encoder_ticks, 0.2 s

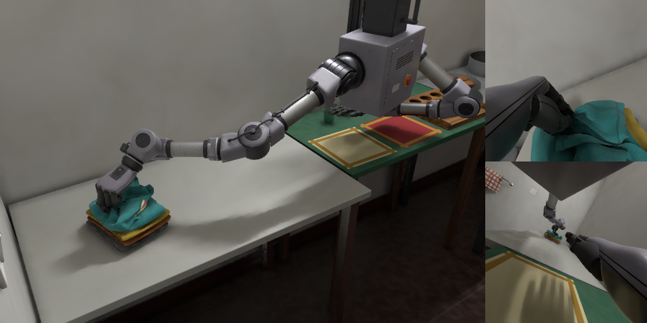R joints -61 14 141 -96 60 96, 108 -39 862, 9 60 -80, 36 72 58, 29, tips 55 104 74, 30 143 97, 5 154 102, -20 144 98, -44 122 85. L joints 18 66 49 16 -59 71, 344 929 904, 9 25 -96, 5 -97 -25, 0, tips 14 -37 125, 21 -51 126, 5 -50 126, -12 -43 56, -28 -40 51. Torso joints 349. Base. Camera -676 1438 1703, 58 -63 -52, -74 -67 -2
1360,2203,3649,951,2730,3145,29,55,104,74,30,143,97,5,154,102,-20,144,98,-44,122,85,2248,2796,2604,2224,1381,2859,0,14,-37,125,21,-51,126,5,-50,126,-12,-43,56,-28,-40,51,349,0,0,2048

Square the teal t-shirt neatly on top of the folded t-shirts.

1360,2202,3649,951,2730,3145,29,55,104,74,30,143,98,5,153,102,-20,144,98,-44,122,85,2199,2813,2646,2246,1364,2898,0,21,-80,101,19,-27,114,5,-30,113,-12,-42,56,-28,-40,51,349,0,0,2048
